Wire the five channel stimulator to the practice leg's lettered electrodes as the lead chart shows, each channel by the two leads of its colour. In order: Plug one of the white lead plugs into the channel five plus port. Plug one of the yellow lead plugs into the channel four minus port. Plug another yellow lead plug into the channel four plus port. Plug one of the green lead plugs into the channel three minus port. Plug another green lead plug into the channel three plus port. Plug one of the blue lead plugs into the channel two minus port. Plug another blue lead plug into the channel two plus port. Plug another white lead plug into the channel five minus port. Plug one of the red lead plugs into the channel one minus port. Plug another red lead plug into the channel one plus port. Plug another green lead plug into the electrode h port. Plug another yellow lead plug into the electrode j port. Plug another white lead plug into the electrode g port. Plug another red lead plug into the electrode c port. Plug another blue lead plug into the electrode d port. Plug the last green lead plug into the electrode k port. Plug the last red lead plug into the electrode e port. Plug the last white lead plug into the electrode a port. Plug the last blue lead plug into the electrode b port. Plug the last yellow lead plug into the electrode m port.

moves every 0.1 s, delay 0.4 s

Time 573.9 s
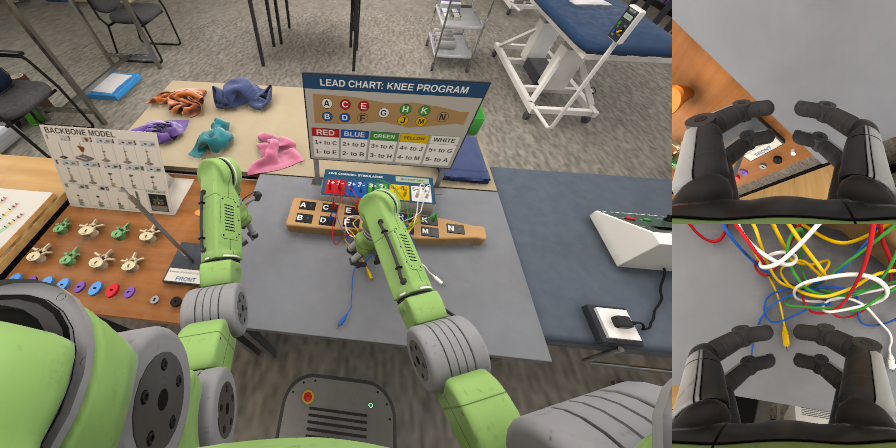C555 R526683343500600501598500520019t519482630i518517631m482518631r482482631e544617268 L428675360494600499572503430019t519517630i518482630m482482631r482518630e447625286

hold
hold
hold
hold
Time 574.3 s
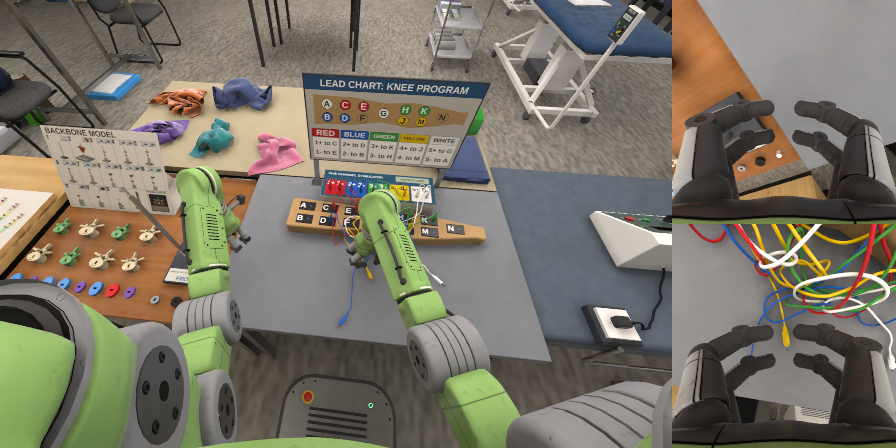C555 R526683344500600501598500520019t519482630i518517631m482518631r482482631e544617268 L424677356501600500582500443019t519517630i518482630m482482631r482518630e444627282

R501499499 L501499499
R502499499 L502499499
hold
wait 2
R508492497 L508488498
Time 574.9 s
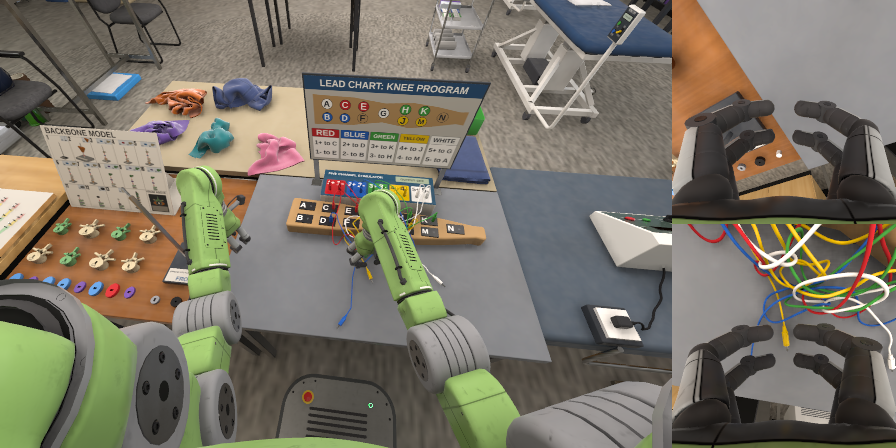C555 R526683344500600501598500520019t519482630i518517631m482518631r482482631e544617268 L424677356500600500582500443019t519517630i518482630m482482631r482518630e444627282

R518485496500498500500 L516480497500501501500
R532483494500494500500 L525485496
R544487492500491500500e513501491 L531499495499500500500
R554491491500489500500e515505490 L531510495e506503499
R558495491499487500500 L527515495500499499500
